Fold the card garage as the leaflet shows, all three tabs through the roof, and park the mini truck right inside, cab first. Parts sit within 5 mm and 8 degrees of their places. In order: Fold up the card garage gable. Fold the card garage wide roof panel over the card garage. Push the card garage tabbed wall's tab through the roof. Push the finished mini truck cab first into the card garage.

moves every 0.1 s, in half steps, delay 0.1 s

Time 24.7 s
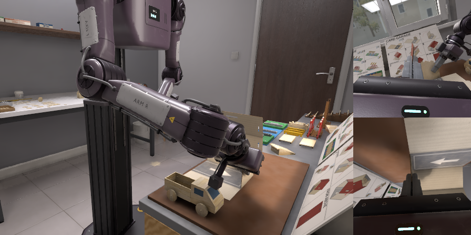C514 R552571388546567558422500562001e456510381 L535541422572481433442536427001e496513528

L474508469522502482500
L480508477517500486500
L489504488509500492500e507504485
hold
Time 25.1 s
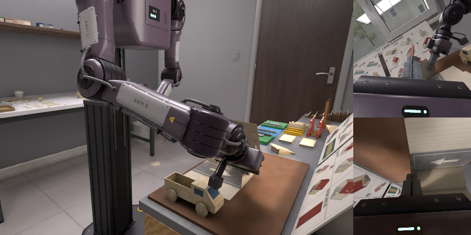C514 R552571388546567558422500562001e456510381 L528543413569483430450559437001e495514523

hold
L499500502
L498500501501500498500
L493504494508500494500
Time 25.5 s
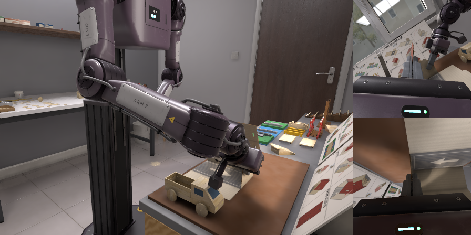C514 R552571388546567558422500562001e456510381 L528543413569483429450560438001e496514522

L489510488516502488500
L484516485522502484500
L482520482523500480500
L484522483522500482500
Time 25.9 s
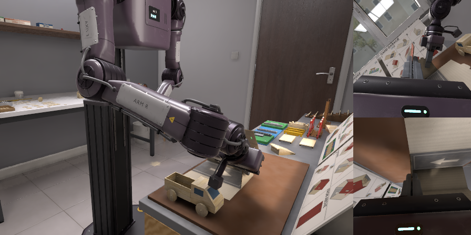C514 R552571388546567558422500563001e456510381 L525546410567486427457572446001e497515521

L489520488519500485500
L492516493517500486500
L495512496514500489500
L497508497511500493500
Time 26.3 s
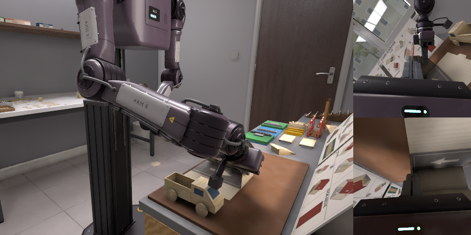C514 R552571388546567558422500562001e456510381 L523550407565488425465583457001e496515517

L498506499508500494500
L498506499506500495500
L498504499503500497500
L499502502
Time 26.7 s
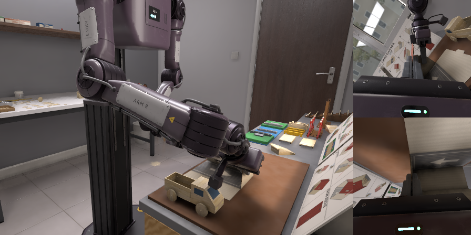C514 R552571388546567558422500562001e456510381 L523551406565490425470588462001e496515516

hold
hold
R499498502502500501521
hold
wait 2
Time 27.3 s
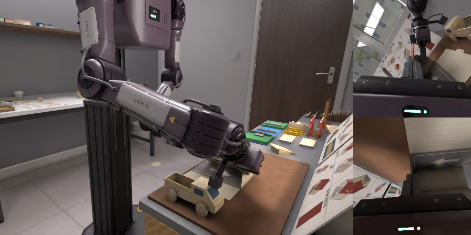C514 R552571388546567558422499563004e456510381 L523551406565490425471588463001e496515516

R499498502
hold
R492494491494496498540 L501498502497500503500
R483484474489492497540 L505496506491502508500
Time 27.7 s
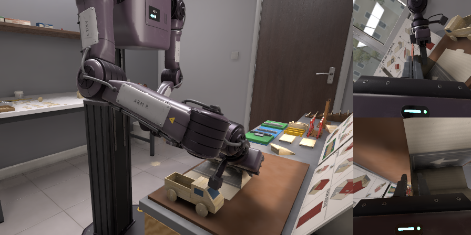C514 R552571388546567559422499562022e456510381 L523551406565490425471588463001e496515516

R472476456481488494534 L510492509488500511500
R465472443473484494500 L511488514486500511500
R464472441470482495500e465478450 L513486521483500514500
R464474445470482497500e460468438 L517484526480500517500
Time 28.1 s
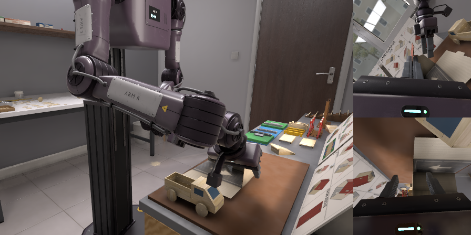C514 R547567379544573552417511555062e452508376 L524550408565488425465583457001e496515518

R470480455473484498500e468468448 L522484530475500520500
R476488468479486500500 L525484535473500521500
R488500484487490500500 L528486538472500523500
R502514501494496500500 L528490538472500523500
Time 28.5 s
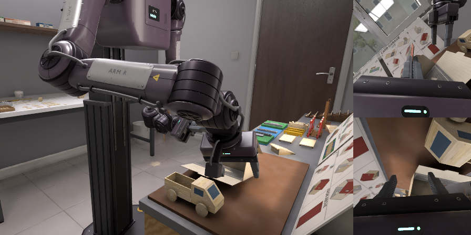C514 R541563369540581543412521542070e445502366 L528547413567485427455571445001e497514523

R510516516
R516510524 L492502493506500495500
R518506524 L475508472522500482500e504506474
R515504521 L469514465528498477500e504506468
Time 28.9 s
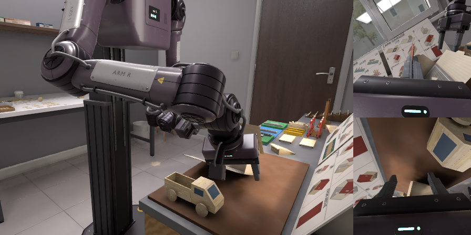C514 R542565370539583541411523539070e446503367 L532545417568483429449559437001e497514526

R514500517 L470516468528500477500
R512500516 L473518471528500477500
R511500518 L476518474530500478500
R511502520 L481518480530502478500
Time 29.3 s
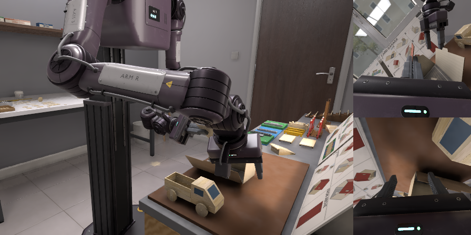C514 R545566373539583541411523539070e448504368 L526548411566486426460577450001e497515519

R511502518 L487516488528502477500
R511504514 L492516493528500477500
R509504511 L493514494528500477500
R507506512 L493514496528502477500
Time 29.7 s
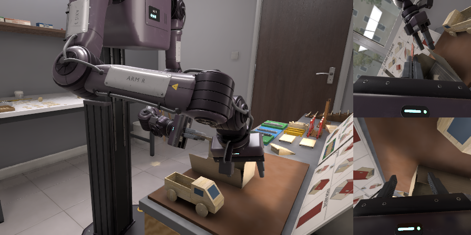C514 R548567377539583541411523539070e450505370 L523553406564492424477593471001e498515516

R505508510e509506513 L497514497527502479500
R505508510e509506513 L496516499527502479500
R505508510e508504509 L498516499527500479500
R504508507 L498516501530500478500
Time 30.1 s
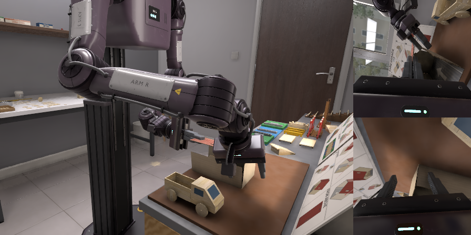C514 R549569379538583541411523539070e452506372 L522555405563498423494600492001e500515516

R503506505 L498514501527502481500
R503506505 L498512501519502485500
L499508502514502489500
hold
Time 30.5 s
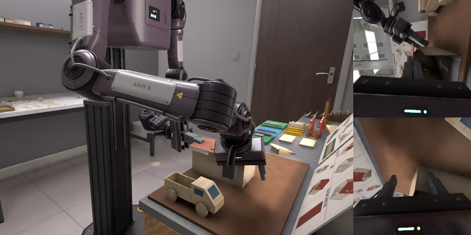C514 R550571380539583541411523539070e452506373 L522558406564503423510599512001e502515516

hold
hold
L498504501503500497500
L498506501508500494500
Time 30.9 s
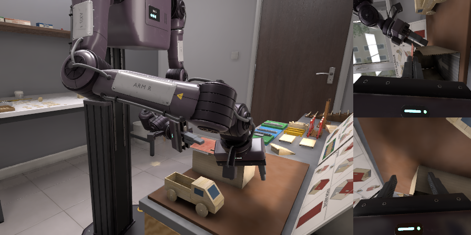C514 R550571380539583541411523539070e453506373 L523558406564504423512598515001e502515516

L499508502513502491500
L499508502516502488500
L499508504516502488500
L499508504514502489500
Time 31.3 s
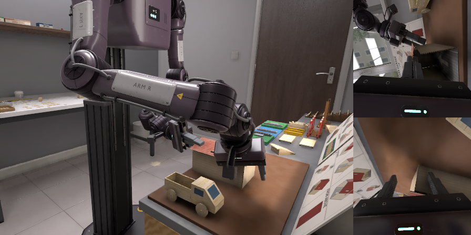C514 R550571380539583541411523539070e453506373 L523559406564506424519595524001e503515515

L499508504513500491500e512500495
L499506504513500491500e510500495
L499506504511502491500
L499506504511502493500
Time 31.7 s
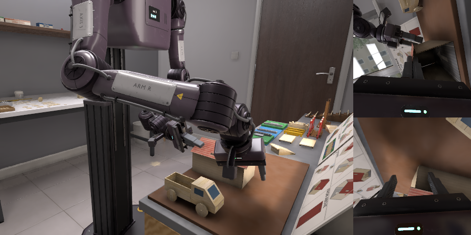C514 R550571380539583541411523539070e452506373 L523560406565509424527590534001e504515515

L501506504510500495500
L501506504508500494500
hold
hold
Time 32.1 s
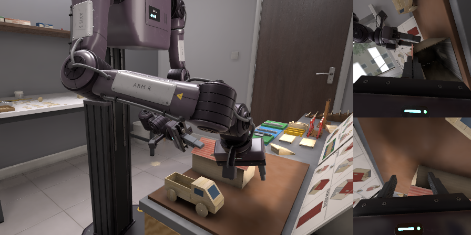C514 R550571380539583541411523539070e452506373 L523561406565511425531586539001e504515514

L501504504499500502500
L501504504499500504500
hold
hold
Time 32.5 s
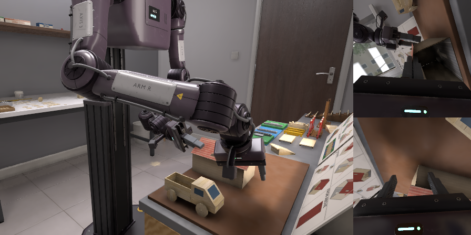C514 R550571380539583541411523539070e453506373 L523561406565510425532586539001e504515514

L499502504500500500515
hold
hold
hold
hold
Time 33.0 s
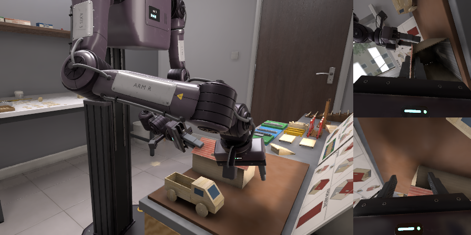C514 R550571380539583541411523539070e453506373 L523561406565510425532586539015e504515514

hold
R498496501498500499500 L496498505
R491478495494498498500 L484496518
R483460487489494497500 L471494535499502502503e488498532
R473446477481490492500 L475486561500506500500e496490570
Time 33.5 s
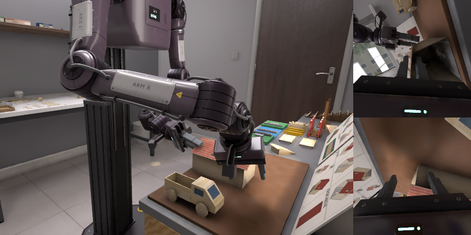C514 R550570380539583540411523538070e451506372 L523561407565511425531586539016e504515516

R466440473474488490500 L492478581500514500504e527478596
R463454476470486489500 L520478587498524499500e571460603
R465474483470486489500 L544480584498532499500
R464484487467486490500 L555484579500536500500
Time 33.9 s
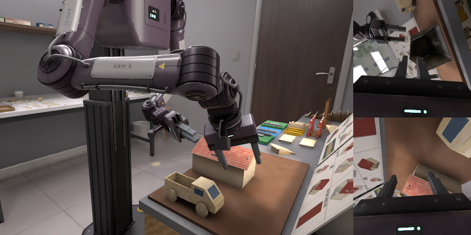C514 R543558374542586527410536525070e441504369 L520557423557511419535586536020e510510534

R461486492467486490500 L555484573500536500500
R457488496467486490500 L554486571498536499500
R458490500467486490500 L551488568498538499500
R458490502467486492500 L550490563500538500500
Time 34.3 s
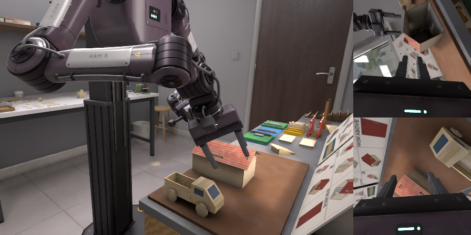C514 R535555371547588511412546505070e427501368 L532554440533511406543587526020e528492553

R458492502466486494500 L547492558500536500500
R459496504466486494500 L537496549500530500500
R460496507466486494500 L528498538500524500500
R460496507466486494500 L513498519500514500500
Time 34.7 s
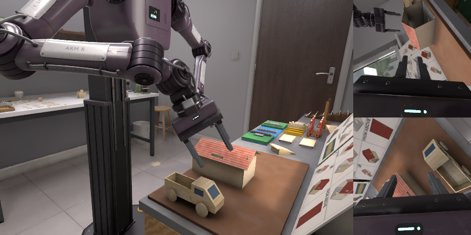C514 R526554372551586494415549483070e412494368 L542553453508511401548587513020e536478560

R461498505466486494500 L505498506
R461502505466486496500
R461502505465484498497
R463506505465486500500 L498500499
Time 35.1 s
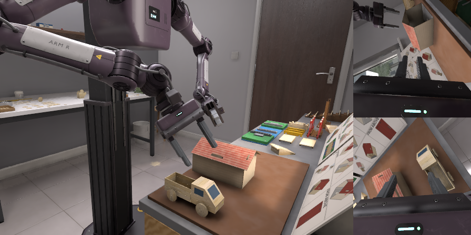C514 R517554373556581479420545461070e403482363 L544553455502511401549587510020e537476561

R462510507465486500500
R462512507465486500500
R460514509465486500500
R462518509464486502500
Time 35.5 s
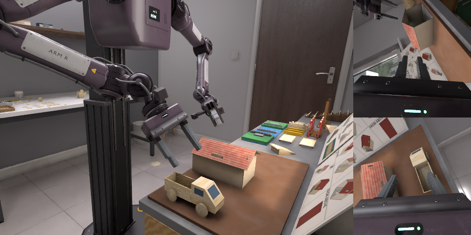C514 R509556375559573466426533442067e402481363 L544553455502511401549587511020e537476561

R463522512463486504500
R462524514465488504500
R464524514467488505500
R471522514472488504500
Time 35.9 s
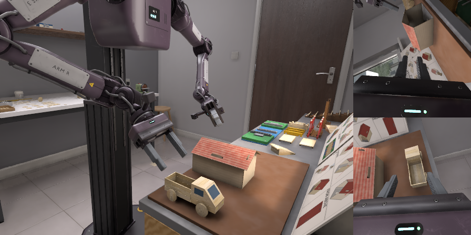C514 R501561378562564454432514428067e400487372 L544553455502511401549587511020e537476561

R476518511478492504500
R486508506487496500500
hold
hold
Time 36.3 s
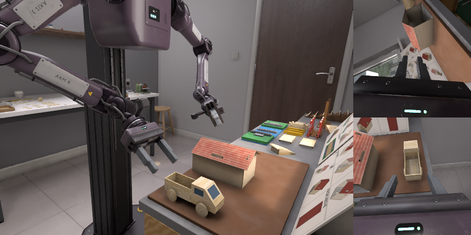C514 R496564380564557449437500422067e399490377 L544553455502511401549587511020e537476561

hold
hold
R498500499
R499502498 L496498499
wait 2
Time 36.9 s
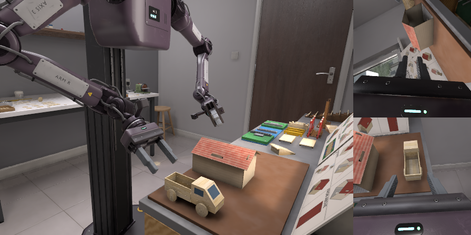C514 R496564380564557448437500422067e399490377 L544553455502511401549587511020e537476561

hold
R507512492500500500497
R518528482499498502500
R523532480
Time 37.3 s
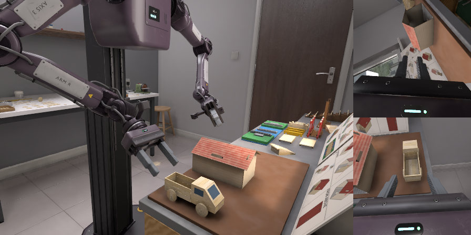C514 R497567378564557448437500422067e399490377 L544553455502511401549587511020e537476561

R520526481502500501500
R515518486
R509510492e511504493
hold
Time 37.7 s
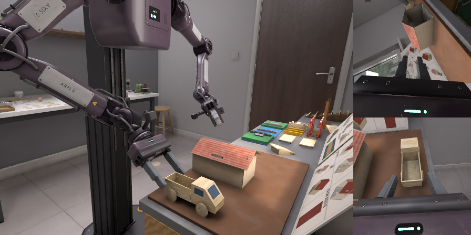C514 R502572375564558449437500422065e403493377 L544553455502511401549587511020e537476561

R499500498500500500492
hold
R498500501500500500460
R498500501500500500460
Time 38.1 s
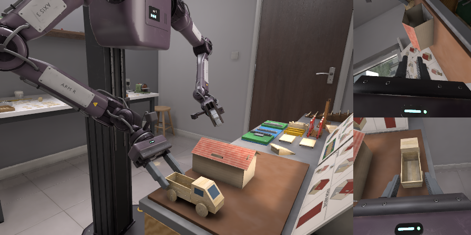C514 R502572374564558449438500422049e404493376 L544553455502511401549587511020e537476561

R498500501500500500460
R498500499500500500490
R500498500500500500490
R500494500500500500490
